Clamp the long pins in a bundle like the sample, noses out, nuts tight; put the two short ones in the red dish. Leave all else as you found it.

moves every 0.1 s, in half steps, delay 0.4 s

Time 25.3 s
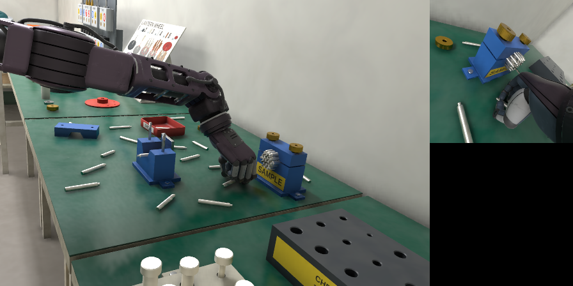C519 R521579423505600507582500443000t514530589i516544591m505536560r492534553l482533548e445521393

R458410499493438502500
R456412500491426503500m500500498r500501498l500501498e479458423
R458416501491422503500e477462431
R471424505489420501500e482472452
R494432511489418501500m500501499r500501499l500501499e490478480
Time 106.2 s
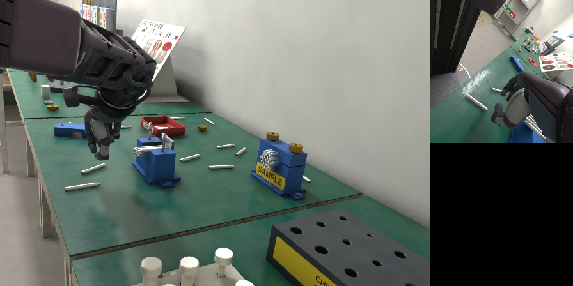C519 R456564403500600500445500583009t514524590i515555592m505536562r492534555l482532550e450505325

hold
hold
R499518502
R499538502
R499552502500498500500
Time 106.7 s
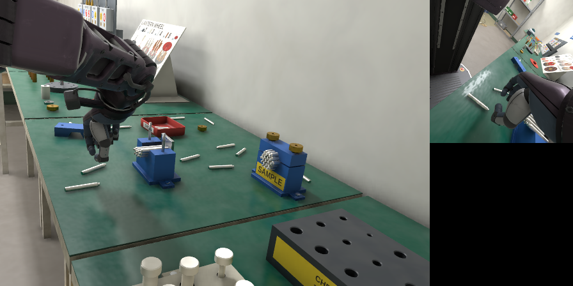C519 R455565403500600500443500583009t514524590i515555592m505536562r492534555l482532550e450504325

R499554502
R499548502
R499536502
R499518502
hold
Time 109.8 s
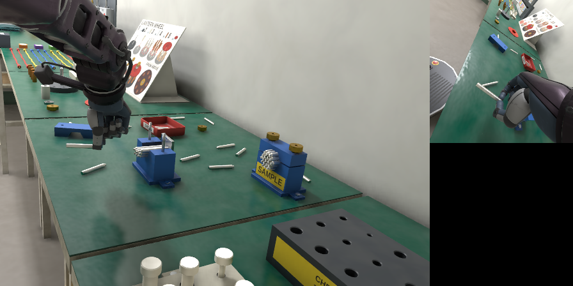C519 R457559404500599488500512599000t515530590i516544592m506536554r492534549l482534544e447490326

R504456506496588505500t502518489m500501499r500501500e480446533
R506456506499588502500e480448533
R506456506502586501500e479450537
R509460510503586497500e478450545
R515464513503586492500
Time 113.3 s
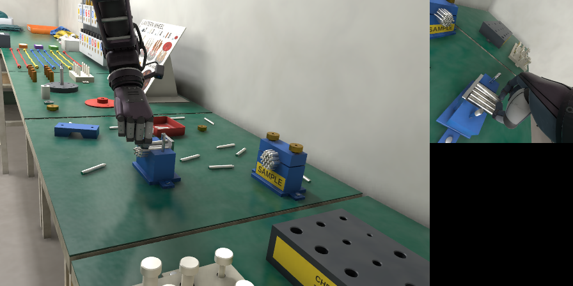C519 R472563417503600502545500411000t515528591i516544591m506537554r491535549l481534544e451476387

R499500502t500499500m500500499r500500499l500500499
Rt500498500i500502500
Rt500493501i499510500m500500501r500499500l501500500
R496492499t500496500r500500502l500500501
R491476497i499508500m500500504r500499502l500500502
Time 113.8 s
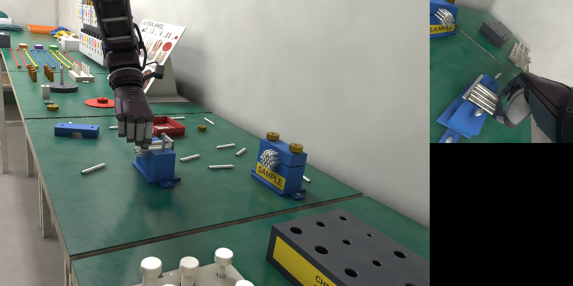C519 R472563417504600502545500411000t514528591i516544591m506537558r491534552l482533547e452476387

R485458495500490500500r500500502l500500502
R480446497499468502500t500501500r500500502
R480440502499446502500m499500501r500500502l500500501e461434472
R480438504500428500500l500500501e444420473
R481440506498418499500m500500501r500500501e447428457
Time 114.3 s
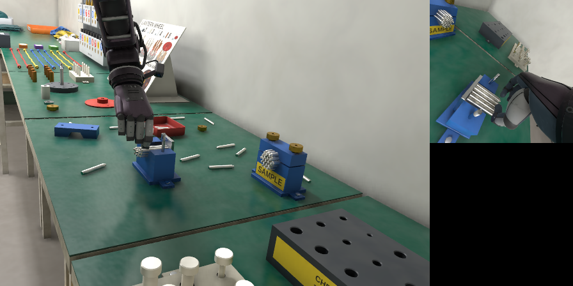C519 R472561416503600502545500411009t514523591i515554591m506536559r491534553l482533547e452475386

R485446508497414501500l501500501e464452437
R492450512499412502500
R496454518499412502500e501498408
R502464524500414500500e515518412
R511476531500414500500
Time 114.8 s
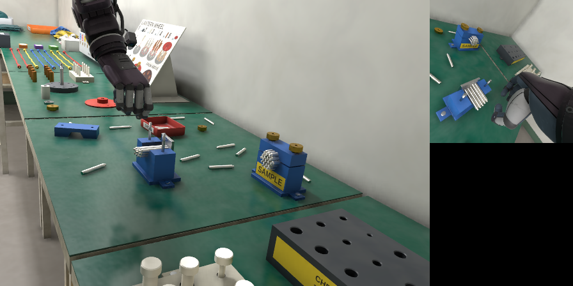C519 R467547417502600502581500441009t514524591i515555591m505536562r491534555l482533549e442460378

R511488531500414500500
R499494527498412499500
R484498516498414499500e506528443
R470502502500414500500e500524439
R462508494500412500500
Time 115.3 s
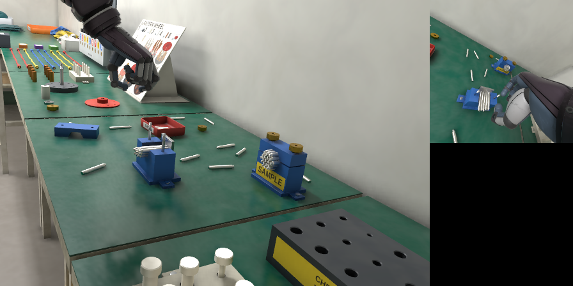C519 R467537421500600502599500513009t514524591i515555591m506537562r492534555l482533550e442459358

R461514489500412500500
R466522493500412500500
R472532497501412498500
R478538501501412498500
R482542502499412497500
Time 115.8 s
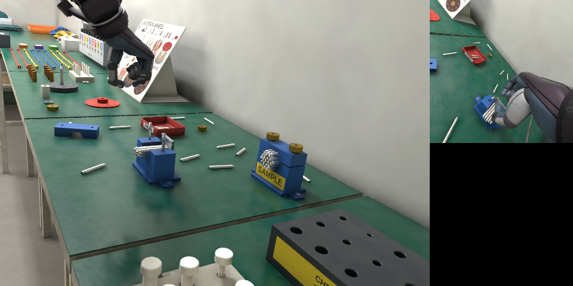C519 R463536424499600501563500577009t514524591i515555591m506537562r492534555l482533550e443466343

R484546505498412499500
R485548506500410500500e539586528
R487552506500412500500
R487552506501416498500
R487552506501424498500
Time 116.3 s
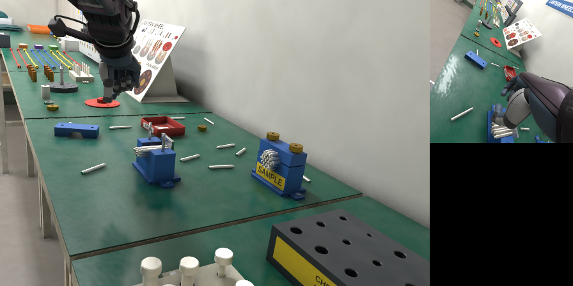C519 R456544423499600500494500600009t514524591i515555591m506537562r492534555l482533550e451485336

R489550507501436498500e519542549
R492542506501452498500e513520542
R494530504501472498500e506506525
R495518503500486500500
R497510501500494500500
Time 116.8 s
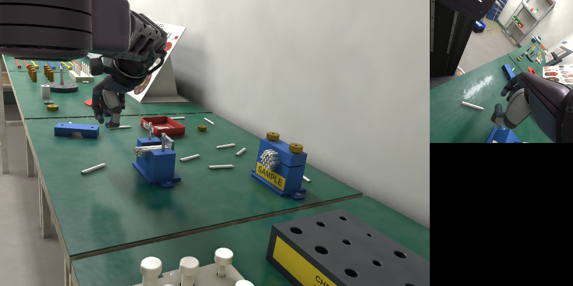C519 R453557424500600500429500570009t514524591i515555591m506537562r492534555l482533550e460505345

R499506502
hold
hold
hold
R497518501
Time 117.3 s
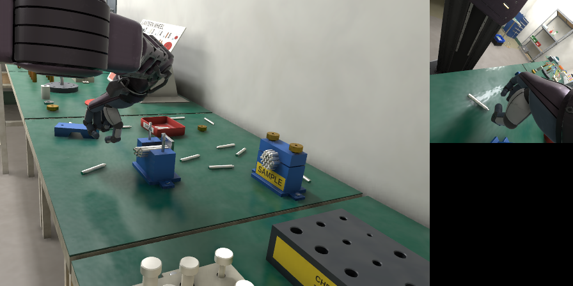C519 R452564424500600500414500551009t514524591i515555591m506537562r492534555l482533550e462508352

R497538501
R497554501
R499554502
R497548503500498500500
R497534501
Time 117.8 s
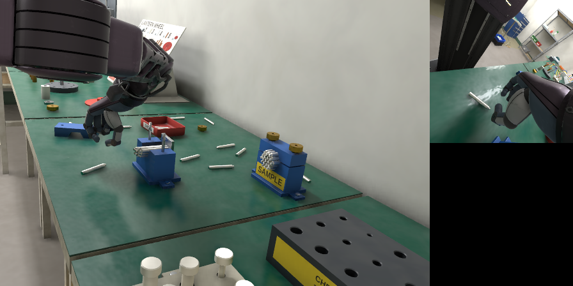C519 R452567424500600500414500551009t514524591i515555591m506537562r492534555l482533550e462509352

R497518501
R499506502
Re500492500
hold
hold
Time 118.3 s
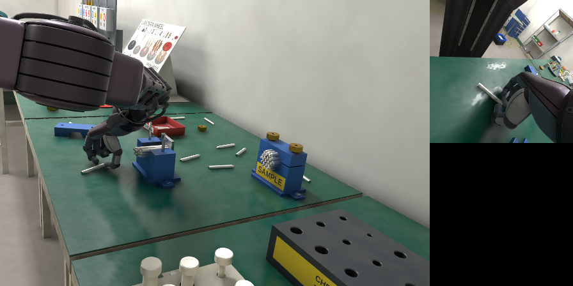C519 R452578424500600500414500550009t514524591i515555591m506537562r492534555l482533550e462517353

hold
Rt500504500i500496501
hold
Ri500495501
Rt500502500i500495500
Ri501495500
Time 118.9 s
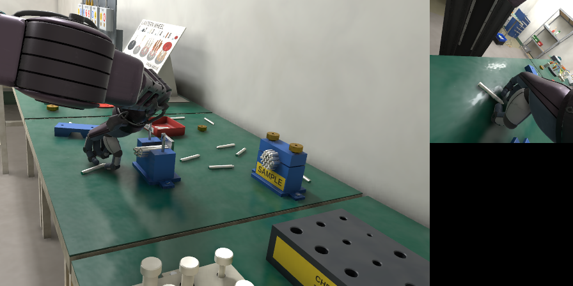C519 R452578424500600500414500550009t514524591i515555591m506537562r492534555l482533550e462516353

Rt500497500i501495500
Ri501495500
Ri500495500
Ri500495500
Rt501508497i501494497m500500499r500500499
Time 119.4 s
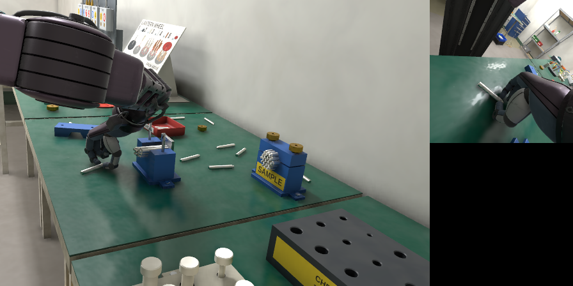C519 R452578425500600500414500550001t514528591i515549591m506537562r492534555l482533550e462516353

R500502500t502516492i503488491m500500497r500500498l500500498
Rt503522488i504485487
R497492501t503519489m500500497r500500497
R497478501t502519490i504483487m500500497l501500498
R499460502499508497500i504483486r500500498
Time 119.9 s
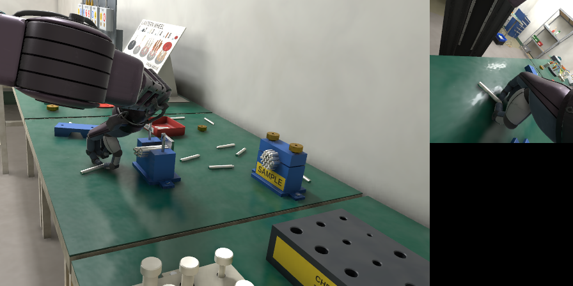C519 R452578425500600500414500550000t515527590i516543591m506536562r492534555l482533550e462516353

R499446502499522497500m500500497r500500498l501501498
R497444503495542496500
R497452501492564493500t503518489i504482485m500500497r500500498l500500498e488434466
R497462503488578492500e486420474
R497466503488582492500m500500498r500501498l500500498e482410485
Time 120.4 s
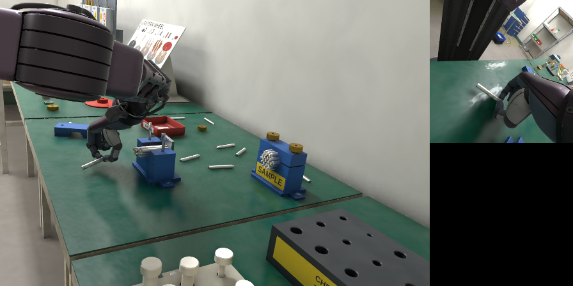C519 R453573424501600500415501553000t514530590i516544592m506537557r492534552l483533546e462514352

R498470506487582494500e480404504
R499472504486584497500e475398523
R499472504485584499500i504482484m500501499r500501499l500501499
R501474503487584502500
R501474503489584503500
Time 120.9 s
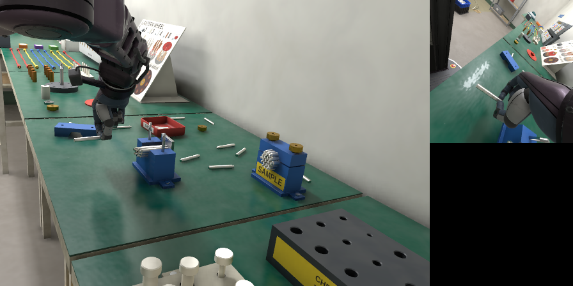C519 R452563424504599490459511591000t514530590i516544592m506537554r492534549l482534544e459497347

R504476501491586503500
R504476499492586504500r499501499
R508478496497586503500
R509478492499586502500e473460523
R510480491503586499500
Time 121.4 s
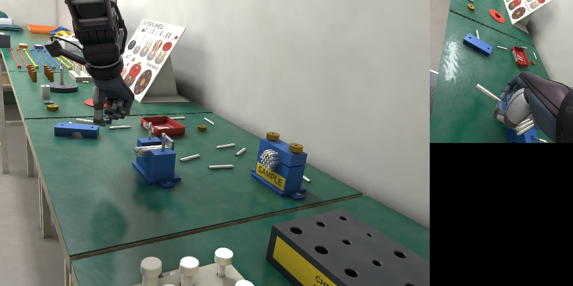C519 R452556424492598479528522593000t514530590i516544592m506538553r492535548l482535543e452474354

R510482489503586497500
R513484487502586494500e496492513
R513488485503584492500e508508509
R513490485501584490500e515516511
R514494484500584487500e508508528
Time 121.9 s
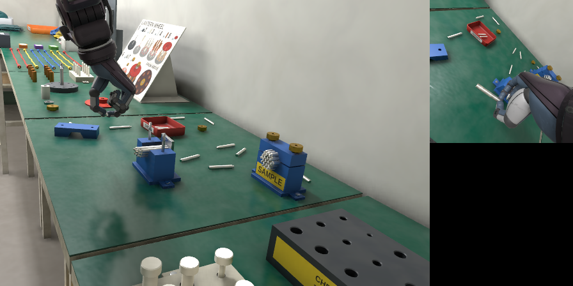C519 R454551423479597490583524550000t514530590i516544592m506538553r491536547l482535543e445463360

R516494484499584485500
R517498487497584484500
R518502489492582485500e480480578
R522508491490582486500e481488582
R525512496491580489500e506520563
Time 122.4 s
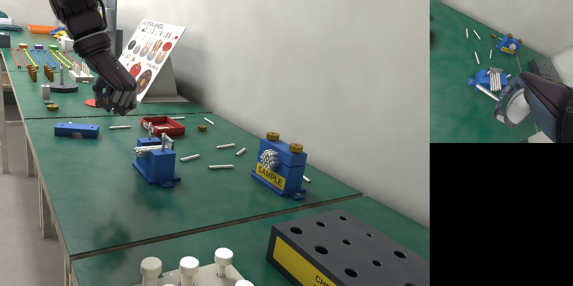C519 R458548419485599505597516481000t514530590i516544592m506538553r491536547l482535543e446464364

R525522500492568491500e526544542
R527532503494550494500e525544538
R523534506497530497500e516534535
R516526508499514497500e512524521
R510518508e509518511
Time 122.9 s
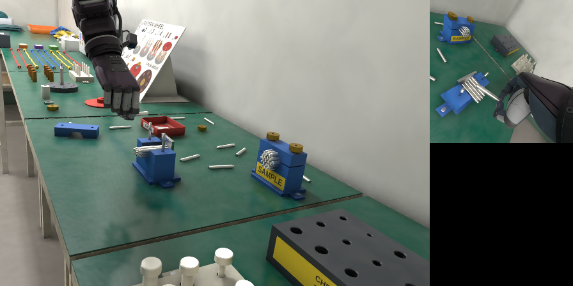C519 R464550416501600504562503421000t514530590i516544592m506538553r491536547l482535543e444463380

R507510504
R503506503
Rt504518490i505482483
R499502502
hold
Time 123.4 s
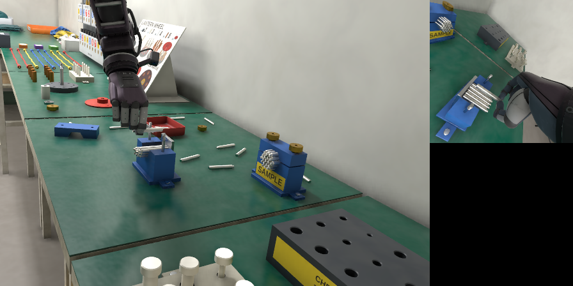C519 R470557418504600501545499411000t514530590i516544592m506538553r491536547l482535543e449471387

hold
hold
R499508502t503513493i504485487
R503518503t502508496i503489491
R505522504t501505498i502492493
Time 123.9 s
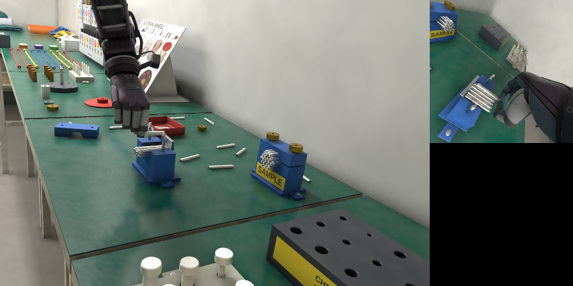C519 R470558418504600501546499411000t515530590i516544592m506538553r491536547l482535543e449472387

R504520501t500503499i501494495
R502512501t500502500i501495496e509514497
R499506502i501496498m500500501
R499504502t500502500i501497499m500500502r500500501l500500501
Ri500498499m500499503r500499502l500499502
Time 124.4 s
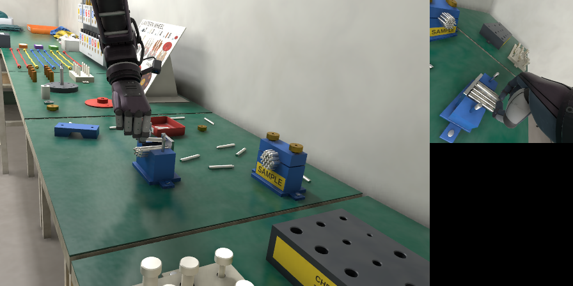C519 R471561418504600501546499411000t515529590i516543591m506538553r491536547l482535543e450474388

Rt500502499i500499499m500499503r500499503l501499503
Rm500499503r500499503
Rm500500503l501500502
Rt500501499i500499499r500500502l500500502
Rm500500502
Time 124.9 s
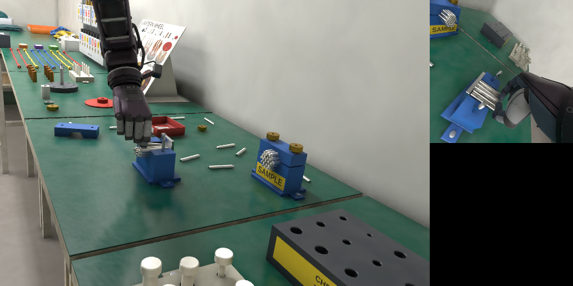C519 R471563418504600501546499411000t515528591i516544592m506537555r491535549l482534544e451476388

Ri500499500m500500501
Rt500500501i500499500m500500499r500500499l500500499
R500502500t500498500i500502500
Rt500495500i500505500
R496494501t500494500i499510500m500500501r500499501l501500501
R492482499t500497500i499509500m500500503r500500502l501499502
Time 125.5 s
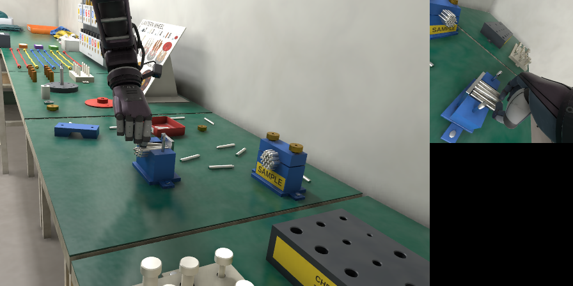C519 R471563418504600501546499411000t515528590i516544592m506536559r491535552l482534547e451476388

R489464496m499500504e484470490
R485444493t500501500r500500502l500499502e472450489
R487430494499502502500m500500502e464442488
R491428497m500500501r500500502e461442489
R494442500l500500501e466456493
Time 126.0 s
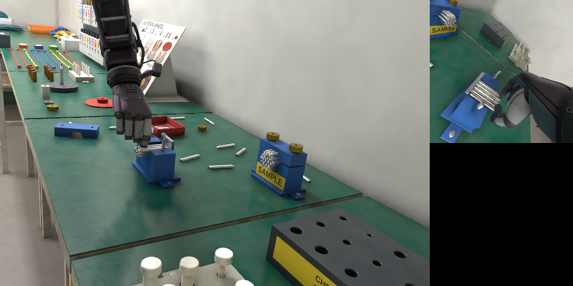C519 R471561418504600501546499411009t515523591i515552592m506536559r491534552l482533547e451475388

R497460501r500500501e476470496
R499478502e486482497
R500490500
hold
hold
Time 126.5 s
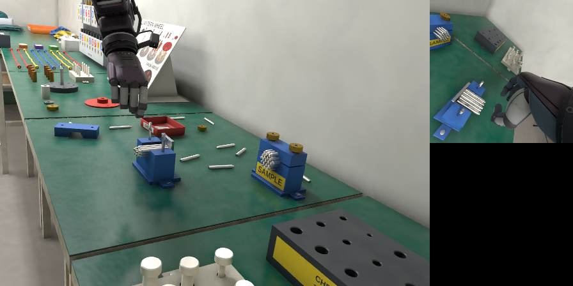C519 R468546417503600501545500411009t515524591i515555592m505536562r491534555l482532549e443463385

hold
B504499504
B515496516
B530492531
B544489545
B552488554
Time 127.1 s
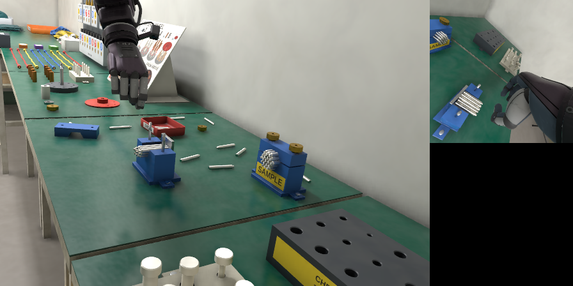C519 R469543417503600501545500411009t515524591i515555592m505536562r491534555l482532550e441461385

B553488556
B549489552
B540491542
B526494528
B511497512
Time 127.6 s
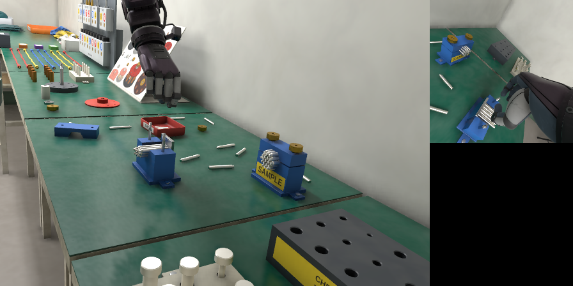C519 R484543427503600502556500417009t515524591i515555592m505536562r491534555l482532550e461461393

hold
hold
hold
hold
hold
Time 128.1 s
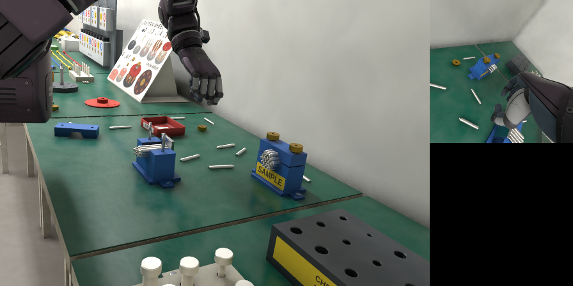C519 R500544442502600502567500426009t515524591i515555592m505536562r491534555l482532550e481461404

hold
hold
R502500507500492500500
R508500515500480500500
R513500525500464500500e517512493
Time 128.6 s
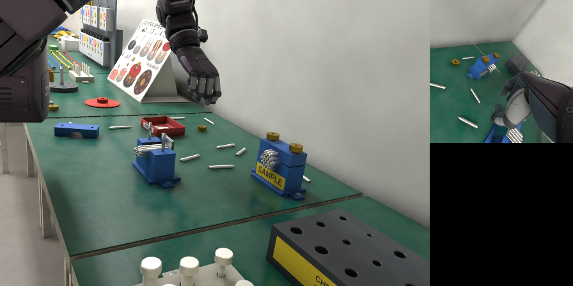C519 R499543441502600502567500425009t515524591i515555592m505536562r491534555l482532550e480461403

R514498532500450500500e527518484
R519498538500434500500e519510481
R520500541500424500500e511500479
R518500540500418500500
R517500537500416500500
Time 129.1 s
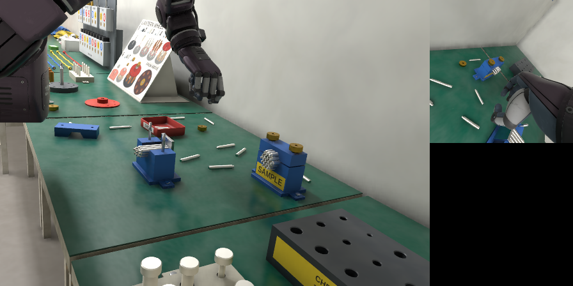C519 R500543444502600502576500435009t515524591i515555592m505536562r491534555l482532550e482462403

R516502533500414500500e542526449
R514504532500414500500e556548441
R517508531500416500500e562564436
R517510531501418498500
R515512530501416498500
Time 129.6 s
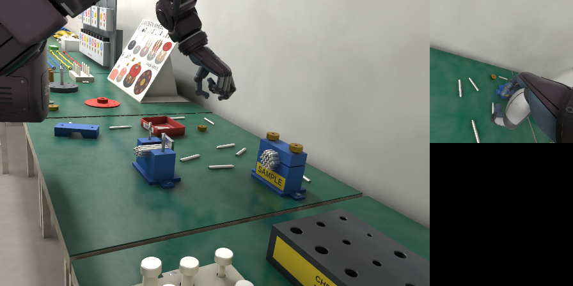C519 R505543453500600502600500493009t515524591i515555592m505536562r491534555l482532550e487464396

R513512530500416500500
R512516527500416500500
R513518525500416500500
R513522525500416500500
R513526525501414498500
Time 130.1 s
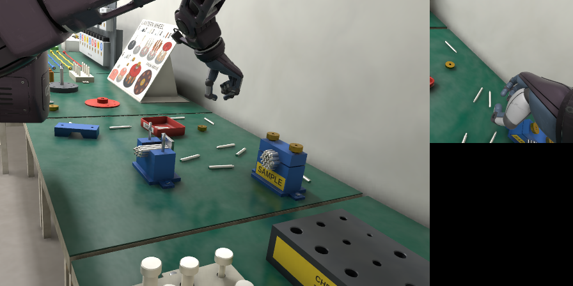C519 R509546461500600501579500561009t515524591i515555592m505536562r491534555l482532550e499476384

R509532524501414498500
R508534520501416498500
R506536519503418499500
R506538519503420499500
R504536518501432498500e490554566
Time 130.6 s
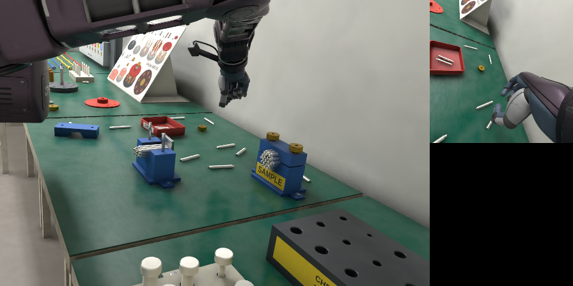C519 R513551467499600499518501598009t515524591i515555592m505536562r491534555l482532550e505490380

R503532516501446498500e485530563
R501524511501466498500e489516547
R501520504501482498500
R499512502499492497500
R497508501499496497500
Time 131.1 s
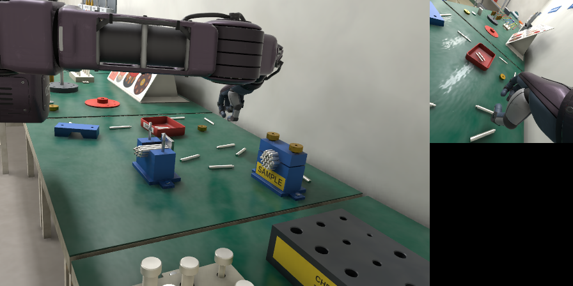C519 R515560472499600500453500588009t515524591i515555592m505536562r491534555l482532550e507512391

hold
R499500502500498500500
R500500500
hold
hold
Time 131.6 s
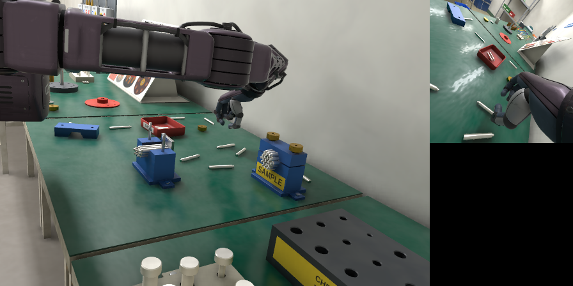C519 R515564473500600500438500578009t515524591i515555592m505536562r491534555l482532550e505515397

hold
R492518497
R488538492
R485552489
R485554489
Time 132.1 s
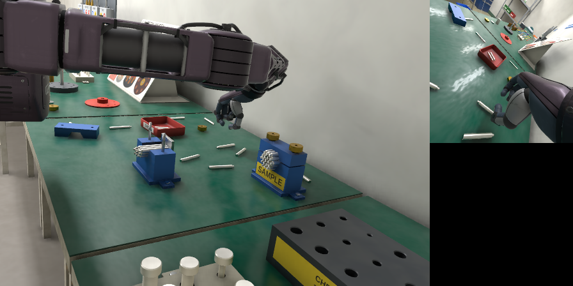C519 R516565473500600500437500578009t515524591i515555592m505536562r491534555l482532550e505515398

R488546492
R491534495
R494518498
hold
hold
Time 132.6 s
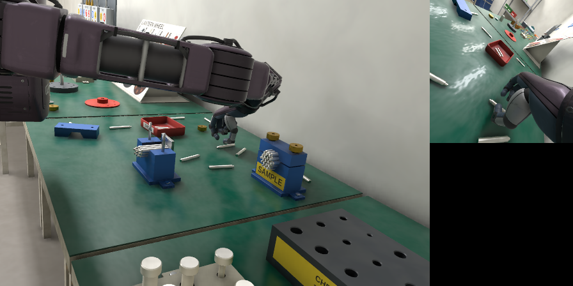C519 R513575471500600500437500578009t515524591i515555592m505536562r491534555l482532550e505520395

Rt500505500i500495501
Ri500495500
hold
Ri501495500
Ri501495500
Rt500501500
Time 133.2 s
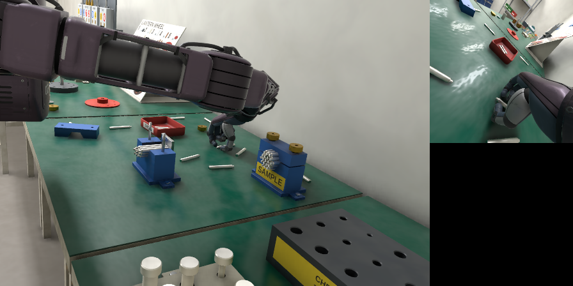C519 R512578471500600500437500578006t515526591i515553592m505536562r491534555l482532550e505523394

Rt500496500i500495500
Rt500499500i500499500
Rt501507496i501494496m500500499r500500499l501501499
Rt502517491i503488491m500500497r500500498l501501498
Rt503521487i504483487
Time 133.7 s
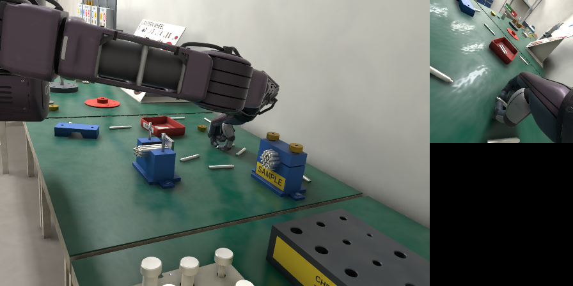C519 R512578471500600500437500578001t515529591i516547592m505536562r491534555l482532550e505523394

R497490501t502518490m500500497r500500498l501500498e501486496
R497478501m500500497r500500498l500500498
R497458501i504483487r500500498
R497444501m500500497r500500498l500500498
R497440501r500500498
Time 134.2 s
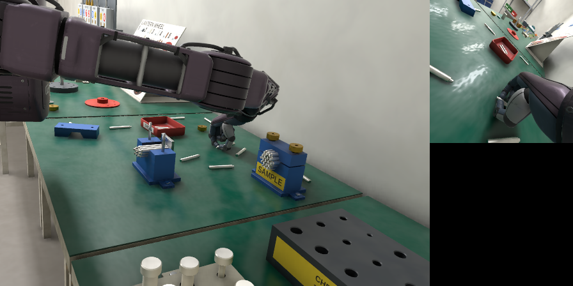C519 R512578471500600500437500578000t515531589i516545591m505536559r491534553l482533548e505523394

R497444501
R498458499m500500498r500501498l500501498
R498472499
hold
R499496502m500501499r500501498l500501499
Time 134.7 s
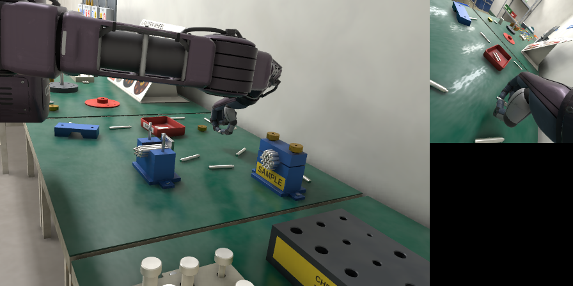C519 R512567471500600500437500578000t515532589i516545591m505537555r492534550l482533545e506517393

hold
R497498501
hold
B498503500
B493511500
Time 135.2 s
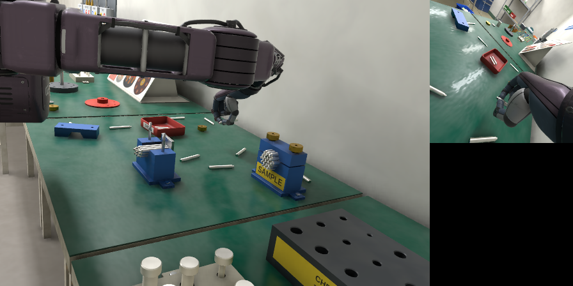C519 R513562471500600500437500578000t515532589i516545591m505537553r492536548l482535543e506514393

B485522500
B477533500
B471542500
B468547500
B466550500
B466551501
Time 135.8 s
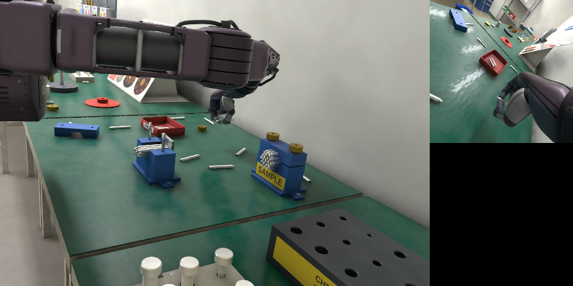C519 R509562474499600500437499578000t515532589i516545591m505537553r492536547l482535543e502514396

B468548501
B471542500
B477533500
B484523500
B492512500
